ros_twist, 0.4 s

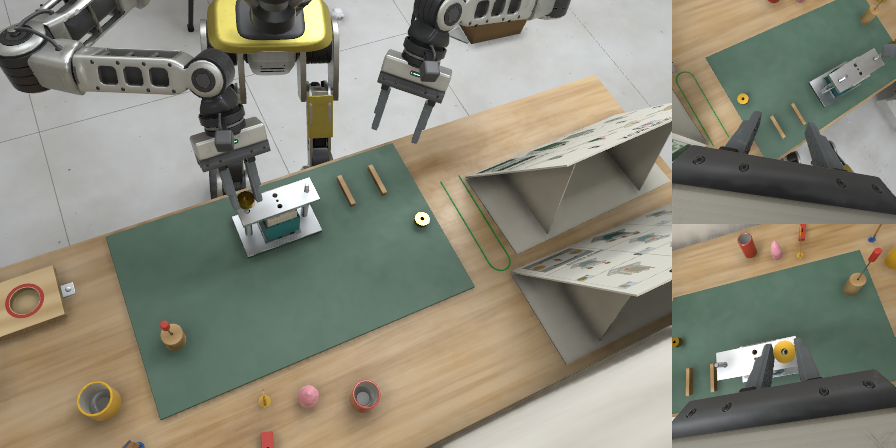R 492 -80 152, 56 18 -81, 31 -95 0, 28. L 395 187 189, 46 -23 -86, -43 -90 1, 62. Base. Camera 949 -64 959, -44 14 -89, 12 99 10

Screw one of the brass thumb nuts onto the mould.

right_twist: {linear: {x: 0.000, y: 0.001, z: -0.021}, angular: {x: 0.00, y: 0.00, z: 0.00}}
right_gripper: {position: 0.000}
left_twist: {linear: {x: 0.000, y: 0.000, z: 0.000}, angular: {x: 0.00, y: 0.00, z: 0.00}}
left_gripper: {position: 0.062}
cmd_vel: {linear: {x: 0.000, y: 0.000}, angular: {z: 0.000}}
